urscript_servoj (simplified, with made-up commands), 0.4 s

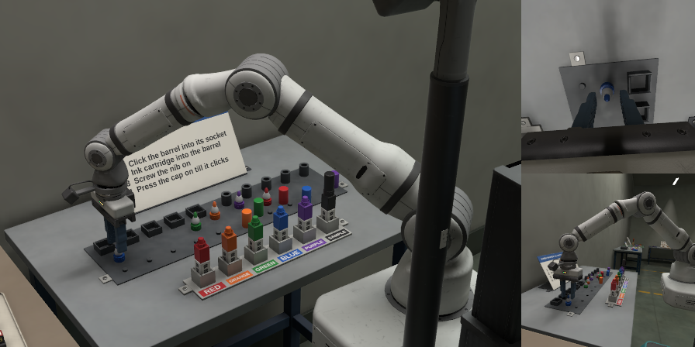R joints -39 52 73 0 55 -55, 576 416 46, 0 0 -100, 100 7 0, 34. Torso joints 490. Base. Camera -820 907 1036, 74 -45 -49, -52 -85 -1
servoj([-0.6791, 0.9085, 1.2786, -0.0004, 0.9541, -0.9615])
rq_move(177)
set_torso([0.490])
set_base([0.000, 0.000, 0.0000])

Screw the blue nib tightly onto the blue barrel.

servoj([-0.6798, 0.9454, 1.2853, -0.0004, 0.9097, -0.9606])
